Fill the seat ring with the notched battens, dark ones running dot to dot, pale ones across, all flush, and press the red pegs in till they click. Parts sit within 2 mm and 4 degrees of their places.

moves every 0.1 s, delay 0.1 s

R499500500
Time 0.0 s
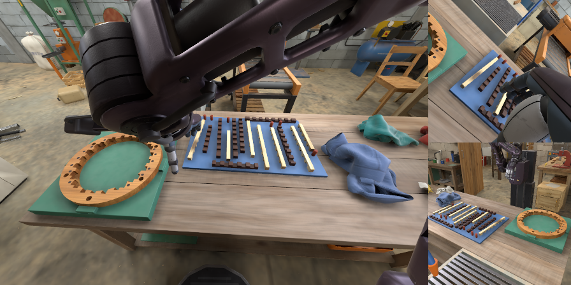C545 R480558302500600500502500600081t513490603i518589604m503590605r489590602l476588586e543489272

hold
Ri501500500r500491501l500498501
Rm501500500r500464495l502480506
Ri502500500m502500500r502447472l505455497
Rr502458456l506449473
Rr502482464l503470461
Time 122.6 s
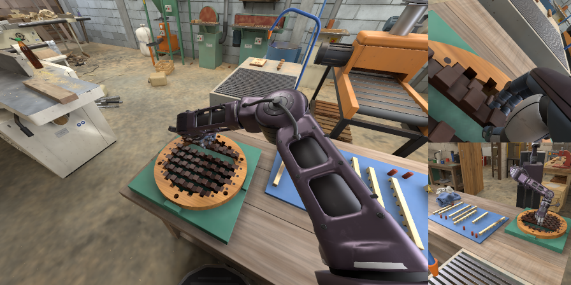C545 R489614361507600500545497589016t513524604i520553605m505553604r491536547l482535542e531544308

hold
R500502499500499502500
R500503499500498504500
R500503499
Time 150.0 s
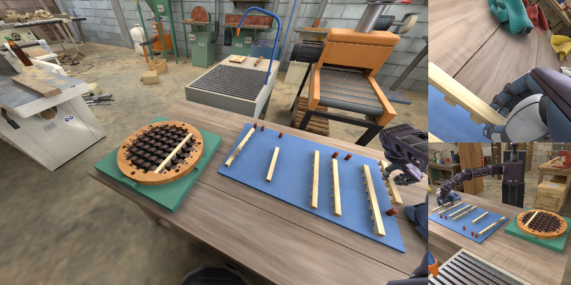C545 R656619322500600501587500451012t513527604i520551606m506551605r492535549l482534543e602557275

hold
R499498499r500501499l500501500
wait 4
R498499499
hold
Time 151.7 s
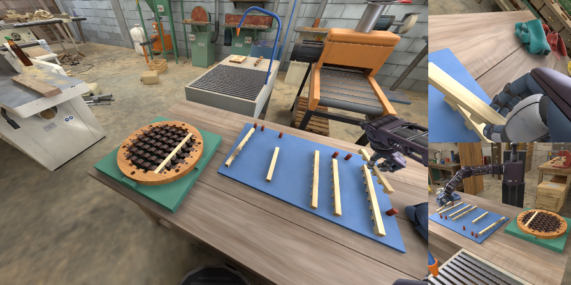C545 R641614334500600500599500485012t513527604i520551606m506551605r492536547l482535543e604552272

R453496531500470500500
R452497530501470501500e497493504
R451497528501470501500
R450497527500470500500
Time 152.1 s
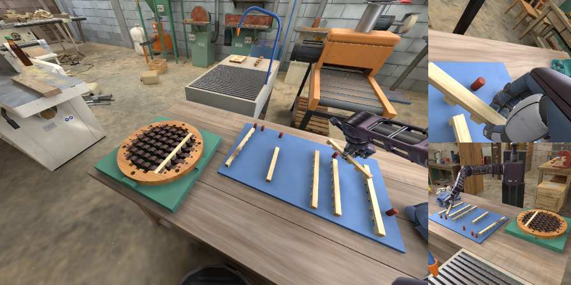C545 R623613346500600500597500525012t513527604i520551606m506551605r492536547l482535543e603550274

R449497526500470500500
R449497524500470500500
R447497523501470501500t503511497m499495498
R445497521501470501500e492495510
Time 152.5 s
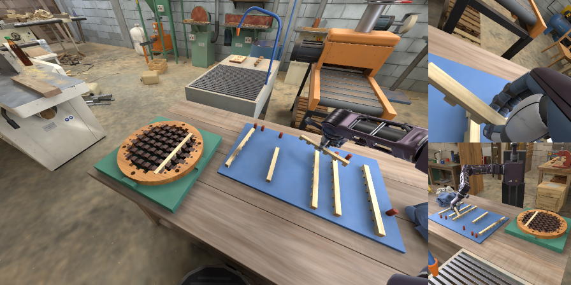C545 R603612356500600500578500562012t513527604i520551606m506551605r492536547l482535543e600549277

R443497519500470501500
R442497517500470500500
R441497516501470500500
R440497513501470500500
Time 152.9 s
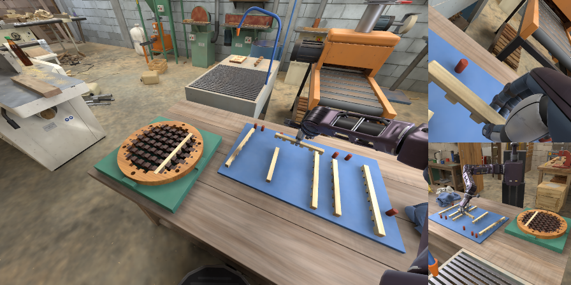C545 R581612363500600500547500588012t514527604i520551606m505551605r492536547l482535543e596548282

R438497511500470501500e484497517
R436497509500470501500e482497518
R434496507500470500500e480495518
R434496504501471500500
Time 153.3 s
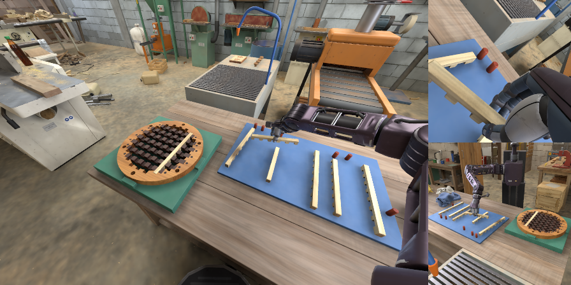C545 R556610368499600500508500600012t514527604i520551606m505551605r492536547l482535543e589547289

R434497502500472500500t501511497m500496499
R434498499500473501500
R434497497500473501500e474500518
R434497494500474501500e473500517
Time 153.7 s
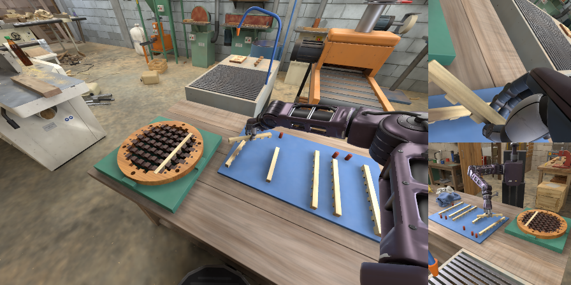C545 R531610368499600500471500596012t513527604i520551606m505551605r492536547l482535543e580547296

R435496492500475500500e470499517
R435497489500477500500e469501516
R435498487501477501500
R436499485500478501500
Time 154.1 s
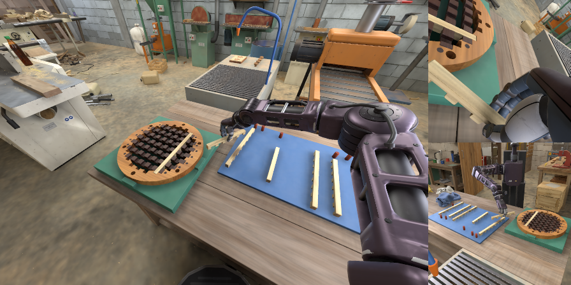C545 R505609365499600500442500581012t513527604i520551606m505551605r492536547l482535543e568547303

R436499484500478501500
R436501482500479500500e463507511
R439503480501481500500e462508510
R445504481500484500500e464507507
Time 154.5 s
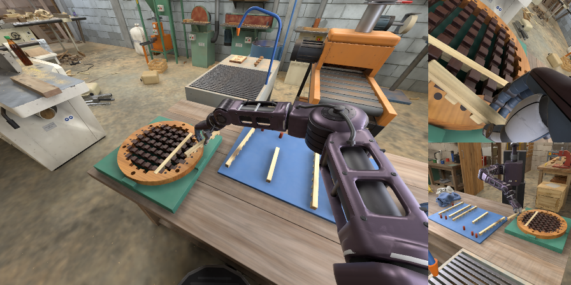C545 R481610358499600499421500561012t513527604i520551606m505551605r492536547l482535543e553551308

R455505483500487500500t500511497
R467506487500490501500
R477507490500493501500
R488504495
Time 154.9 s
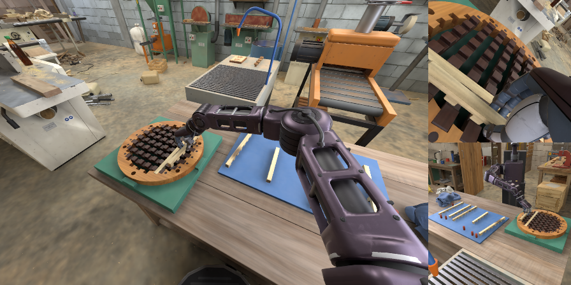C545 R467612353499600499413499549012t512527605i520550606m505551606r492536547l482535543e544554309

hold
hold
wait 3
R500500500
hold
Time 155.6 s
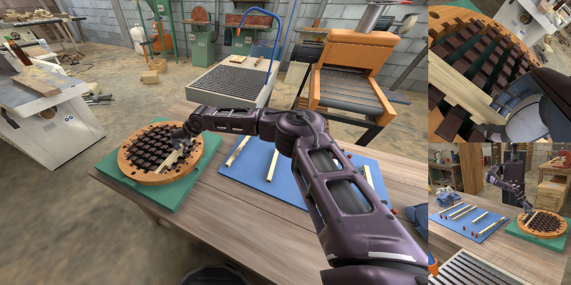C545 R466613353498600499412499548012t512527605i520550606m505551606r492536547l482535543e543555309

R500500499
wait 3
R499501499502500500500
R499503498504499501500
R499503498
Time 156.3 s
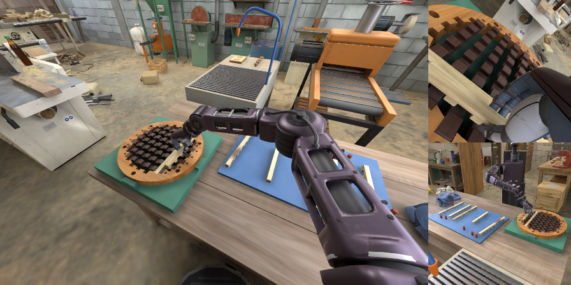C545 R466613353498600500412498548012t512527605i520550606m505551606r492536547l482535543e543555309

R500503498
R500502499t502511497m500495498
R499503499
R499503499
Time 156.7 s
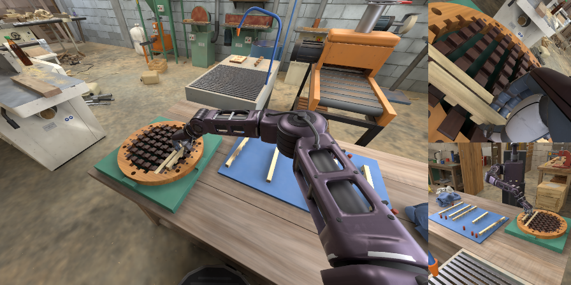C545 R466614352497600502412497547012t512526605i520550606m505551606r492536547l482535543e544556309

R499503499
hold
hold
R499500499
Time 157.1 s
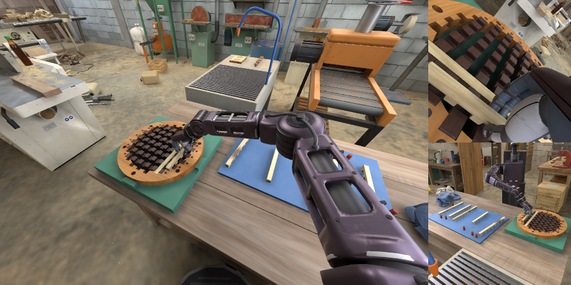C545 R466615352497600502412497547012t513526605i520550606m506551605r492536547l482535543e544556309

hold
hold
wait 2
R499500499
R499501499
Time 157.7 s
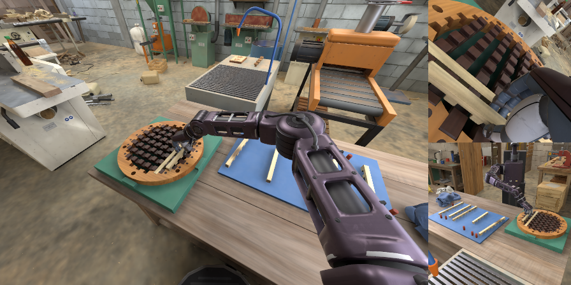C545 R465616352497600502412497547012t513526605i520550606m506551605r492536547l482535543e544556309

hold
hold
hold
R499500499501500500500
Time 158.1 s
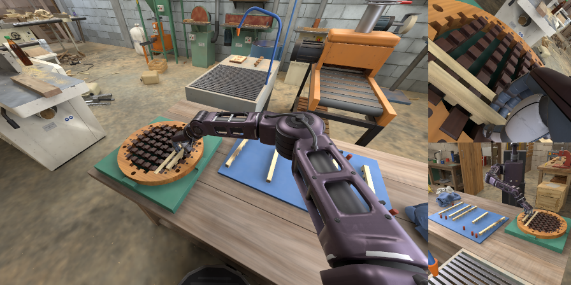C545 R465616352497600502412497547012t513526605i520550606m506551605r492536547l482535543e543557309

Rt502508498i499495498m499496498
Rt501503499i500498499m500499499
R500500499t500499500i500501500m500501500
Rt500497500i500503500m500503500
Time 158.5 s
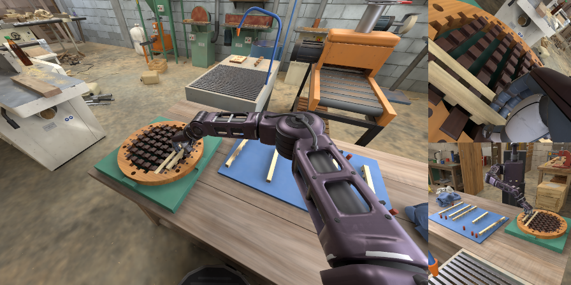C545 R465616352497600503412496547014t513525605i520551606m505552605r492536547l482535543e544557309

Rt500495500i500505500m500505500
Rt500496500
hold
Rt500497500
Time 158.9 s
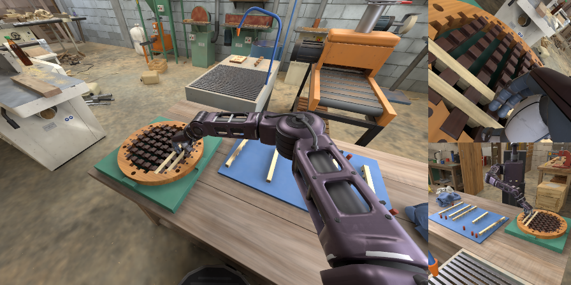C545 R465616352497600503412496547022t513522604i520556606m505557605r492536547l482535543e544556309

hold
R499500499
Rt500498500
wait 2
R504494498i500502500r500500501l501498502
R511489497i500501500r500498505l500499502
R523487496t500501501l500499504e524488497
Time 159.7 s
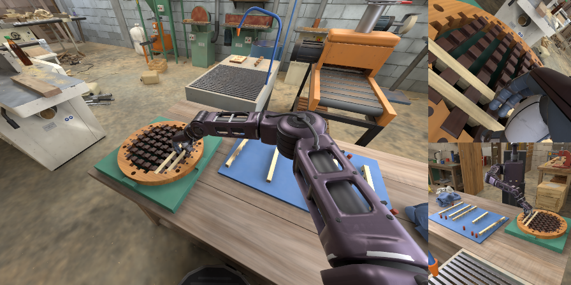C545 R467614352498600503412496547025t512520604i520557606m505557605r492535549l482534544e546555309

R535491494500499499500t500502500r500499502l500499503e532487495
R546494492t500502500r500500502e543492491
R553495491l500500501e549496487
R557497491l500500501e551497483
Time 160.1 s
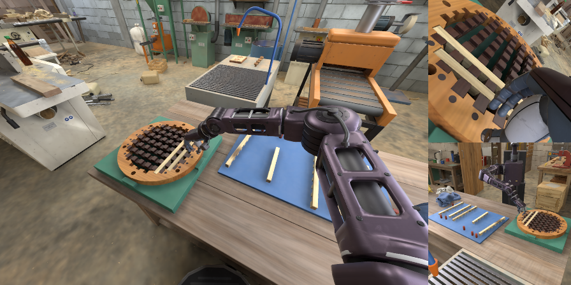C545 R484611350498600503412497547023t513521604i520557606m505557605r492534553l482533547e561551306

R558500491r500500502l500500501
R557502491499500499500l500500501
R557503490r500500502l501500501
R556503491l501500502
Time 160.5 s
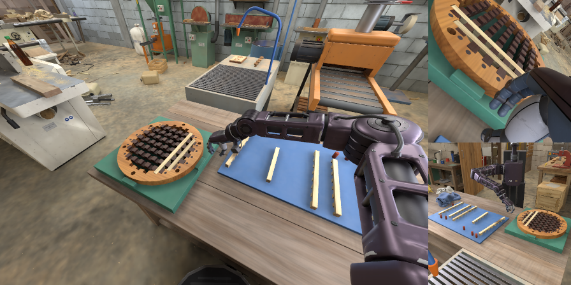C545 R506612346498600503412497547023t513521604i520557606m505557605r492534555l482533549e580552297

R556503491e537503472
R556503491499500499500
R556503491
R556503491
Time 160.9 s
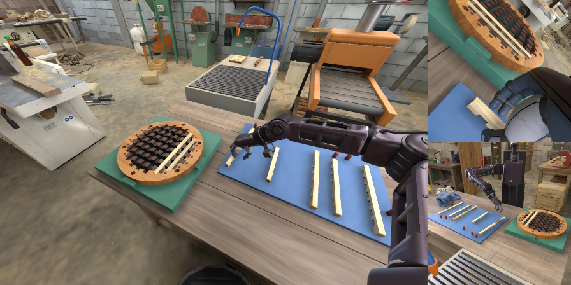C545 R529613343499600502412498547023t513521604i520557606m505557605r492534556l482533550e594554285

R556503491
R557503491499500499500
R557503491e520502471
R557503491
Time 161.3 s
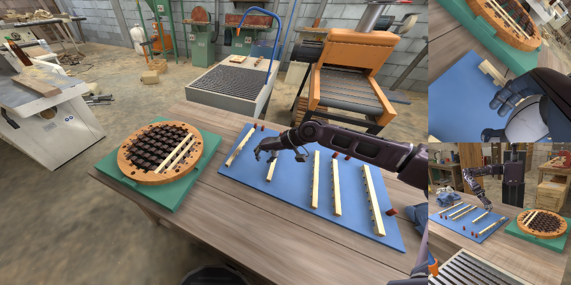C545 R551615339499600501412499547023t513521604i520557606m505557605r492534556l482533550e603557273

R556503491
R557504491
R557503491499500499500
R557503491
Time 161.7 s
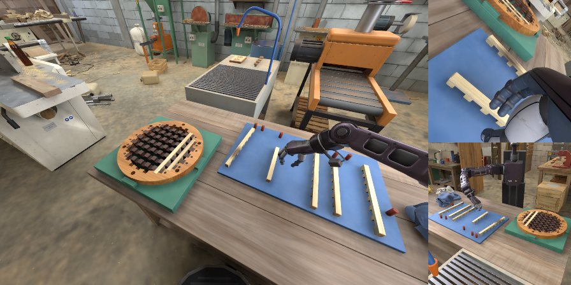C545 R574616336499600501412499547023t513521604i520557606m505557605r492534556l482533550e608558264

R555503491
R548503492
R539504494500499499500e501499498
R527507496
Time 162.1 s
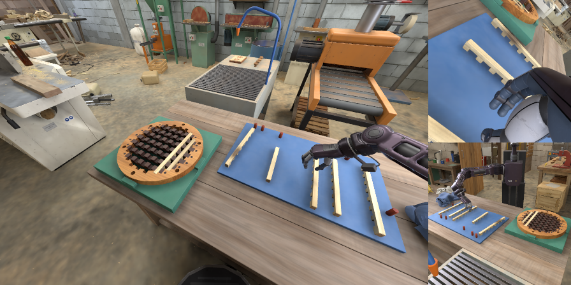C545 R593617333500600501411499547023t513521604i520557606m505557605r492534556l482533550e610559260

R516510498
R507508498
hold
hold
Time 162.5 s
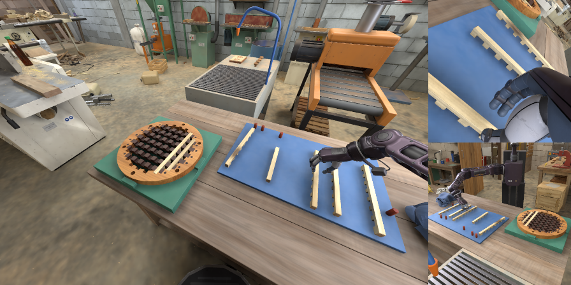C545 R598620332500600501411500546023t513521604i520557606m505557605r492534556l482533550e609560261

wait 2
R499500500
R499503499
R498508499499501500500
R498512498
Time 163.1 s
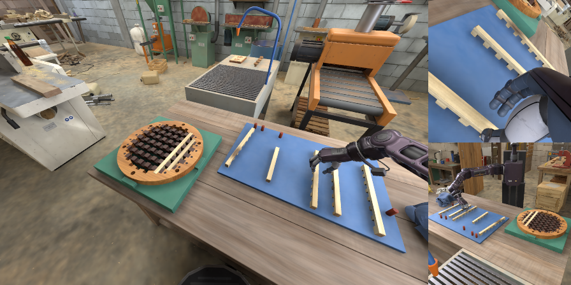C545 R598622332500600500411500546023t513521604i520557606m505557605r492534556l482533550e609560261

R499514499
R499512499
R499509499
R499505499t500505500i500494500m500495500
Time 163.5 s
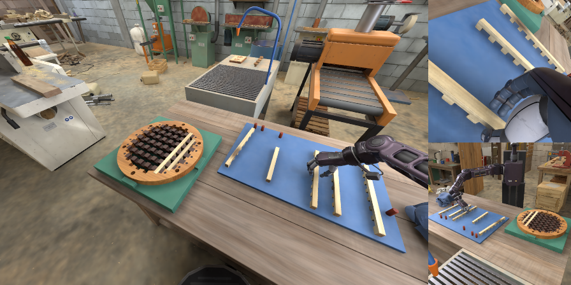C545 R598627332500600500412500547023t513521604i520557606m505557605r492534556l482533550e609562262

R499503500
Rt500505500i499493500m500495500
Rt500505500i499493500m500494500
Rt500501500i500498500m500499500
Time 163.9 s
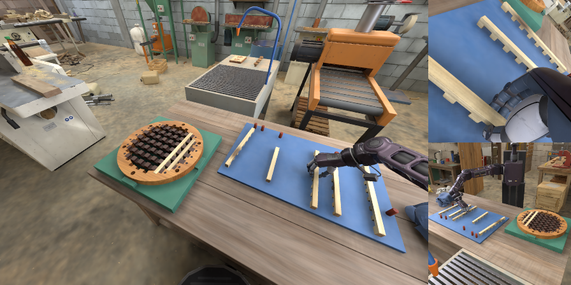C545 R598627332500600500412500547013t513525605i520551606m506551606r492534556l482533550e609562262

Rt500505498i499496498m500498498r500500499l500500499
Rt501511496i499495497m499496497r500500497l500500498
hold
Rt501511497i499494498l501500498
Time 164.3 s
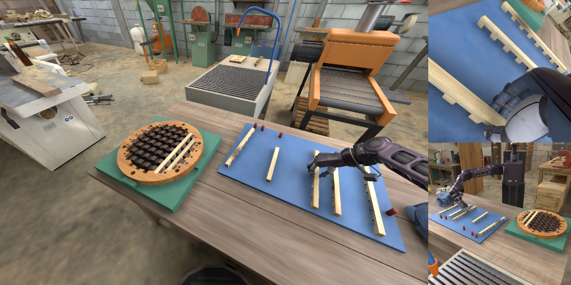C545 R598628332500600500412500547012t513526604i520551605m505551605r492534553l482533549e609562262

R499499499r500500498l501500498
R499498499r500500498
R499496499r500500498l500500498
R499492500
R499488499r500500498l500500498
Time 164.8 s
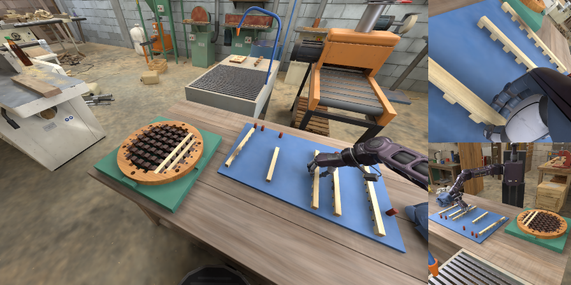C545 R598627332500600500412500547012t512526604i520550605m505551605r492534551l483533546e609562262

R499482499
R499474500r500500498l500500498
R499468500
R499466500
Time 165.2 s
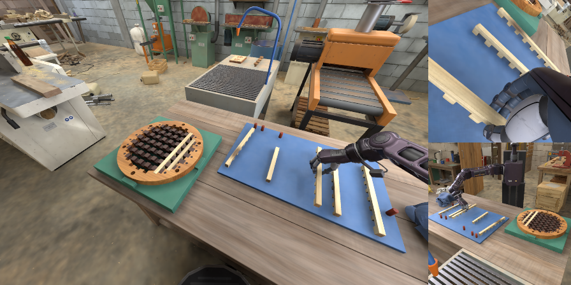C545 R598619332500600500412500547012t512526604i520550605m505551605r492534549l482533544e610559260

R499470499r499501499l500501499
R499478499
R499488499
R499495500
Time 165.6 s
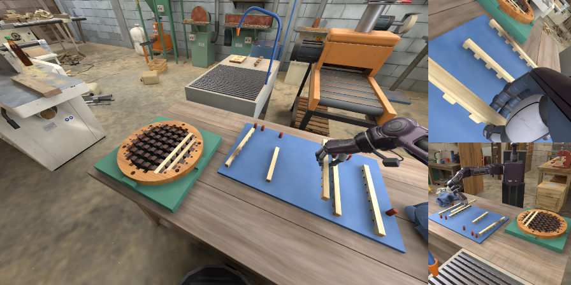C545 R598609332500600500412500547012t512526604i520550605m505551605r491534548l482534543e610557259

R499498500r500501499l500501500
hold
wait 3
R498499499
hold
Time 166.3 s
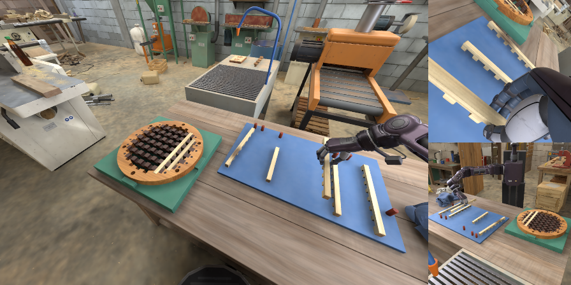C545 R598608332500600500412500547012t512526604i520550605m505551605r491535547l482535543e610557259

hold
R499500500
hold
hold
B501504498
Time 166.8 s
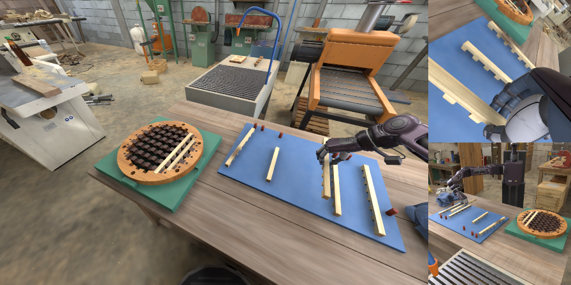C545 R598608332500600500412500547012t512526604i520550605m505551605r491535547l482535543e610557259

B505514492
B511528483
B517541476
B521550471
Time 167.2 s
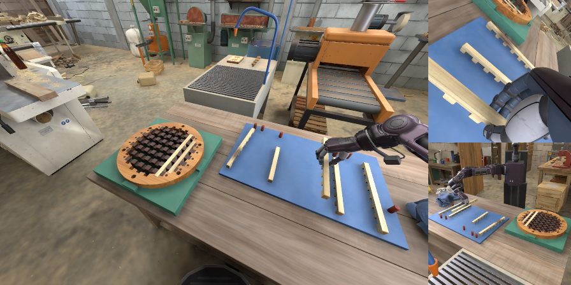C545 R597608332500600500412500547012t512526604i520550605m505551605r491535547l482535543e609557259

B523555469
B522552469
B518544474
B514534480
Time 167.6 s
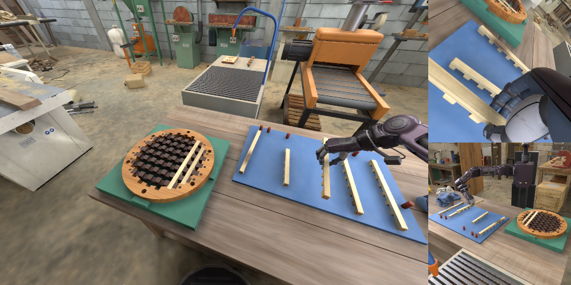C545 R598608332500600500412501547012t512526604i520550605m505551605r491535547l482535543e611557259

B508520488
hold
hold
hold
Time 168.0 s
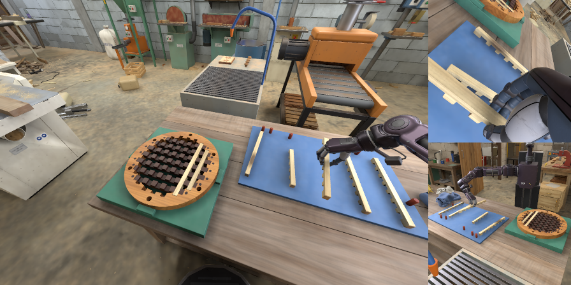C545 R598608332500600500412500547012t512526604i520550605m505551605r491535547l482535543e610557259

hold
hold
hold
hold
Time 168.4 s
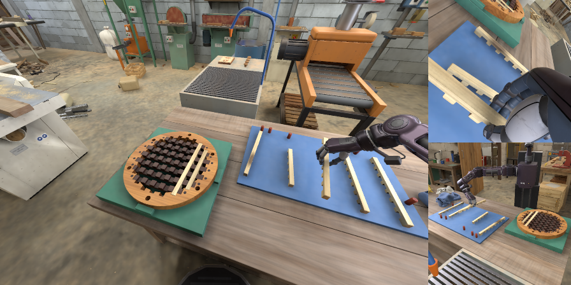C545 R598608332500600500412500547012t512526604i520550605m505551605r491535547l482535543e610557259

hold
R491497500
R481495500500499500500
R469495501
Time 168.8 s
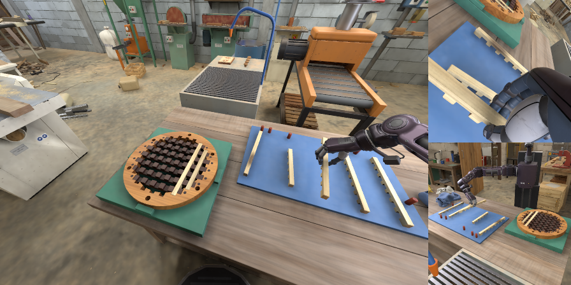C545 R595608332500600500411500547012t512526604i520550605m505551605r491535547l482535543e610557259

R459498502500499500500
R449500503500498500500
R442501503
R438500503500498501500e494498515
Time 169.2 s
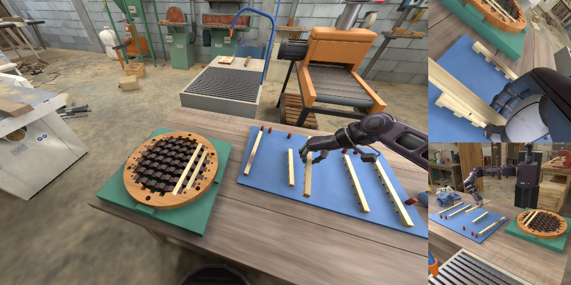C545 R577607334500600499411501545012t512526604i520550605m505551605r491535547l482535543e609557261

R437500503500498501500e492497519
R437500503500497501500e489497523
R438500503e487498526
R438500503501498500500e484497528
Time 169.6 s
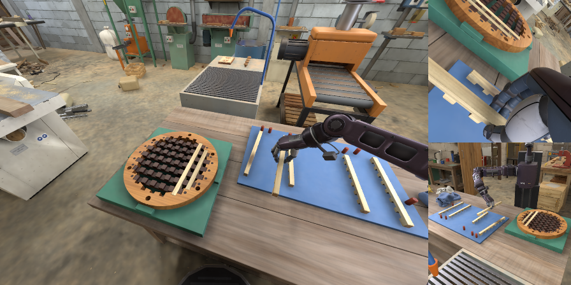C545 R552608335500600499409500542012t512526604i520550605m505551605r491535547l482535543e605556270

R438500502501498500500
R437500502500497500500
R438500502500498501500t500510497m500497499r500501500
R438501503500498501500e469496534
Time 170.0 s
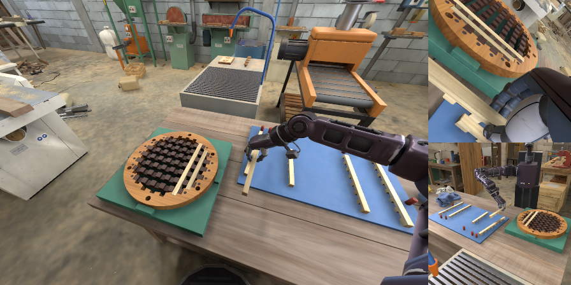C545 R528608336500600499408500539012t512526604i520550605m505551605r491536547l482535543e596555283

R438500503500498501500
R438500503500498500500
R438500503501498500500
R438500503501498500500e457497528
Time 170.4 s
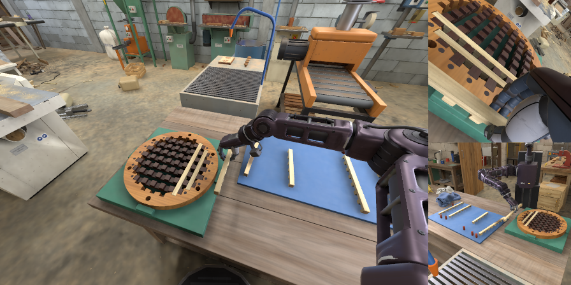C545 R504609338500600499407500537012t511526604i520550605m505551605r491536547l482535543e582554296

R438500503501498501500e453496526
R439502502500498501500
R440503502500498501500
R447504502500498500500
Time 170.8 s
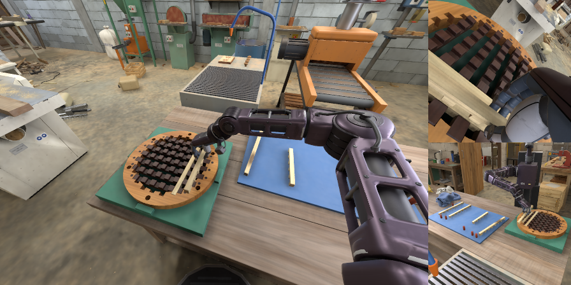C545 R481608339499600499406500534012t511526604i520550605m505552605r491536547l482535543e563552305

R455505502
R467506501501499500500
R477507500501499501500t502510497m500495498
R488504499
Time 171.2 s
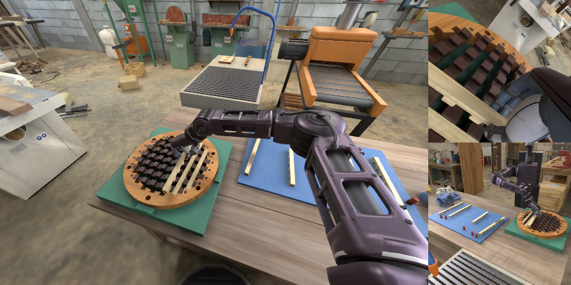C545 R467611340499600499405500532012t511526604i520550605m505551605r491536547l482535543e550555309

R495502499
hold
hold
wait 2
R500499499
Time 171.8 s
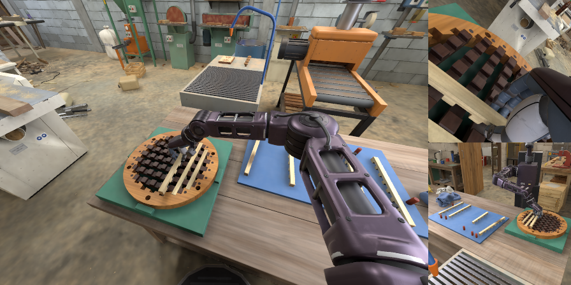C545 R466611340499600499405499532012t512526604i520550605m505551605r491536547l482535543e549556309

hold
R501499499
Rt503510497
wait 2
R498502499501501500500
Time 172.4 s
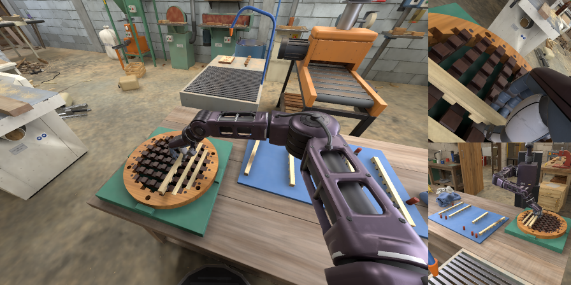C545 R466611340499600499405499532012t513526604i520550605m505551605r491536547l482535543e549556309

R498504498502502500500e498494501
R498504498502502500500e498494501
Re499496500
R499500499
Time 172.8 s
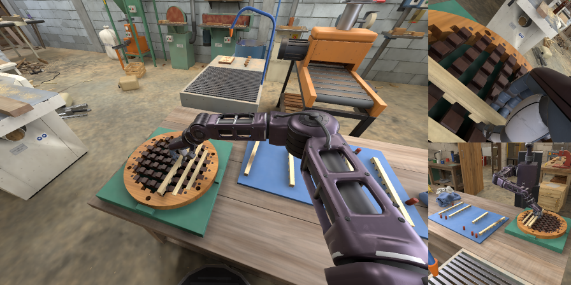C545 R466614340498600501406498534012t513526604i520550605m505551605r491536547l482535543e549555309

hold
hold
R500499500500499499500
R500499500499498499500
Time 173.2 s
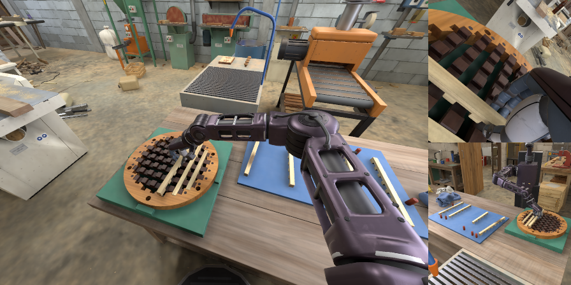C545 R466614340499600501406498534012t513526604i520550605m505551605r491536547l482535543e549555309

R500500500
R500501500500499500500
R499502499
R499503499
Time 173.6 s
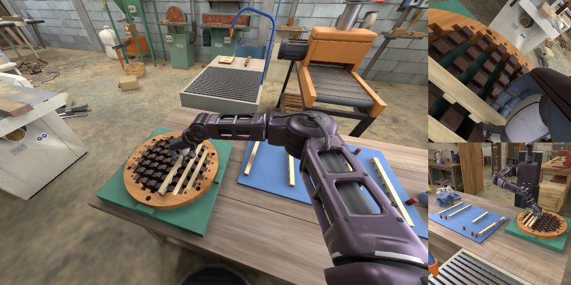C545 R466614340499600501405499532012t513526604i520550605m505551605r491536547l482535543e548556309

R499503499
R500503499
R500502499t500510497m500496499
hold
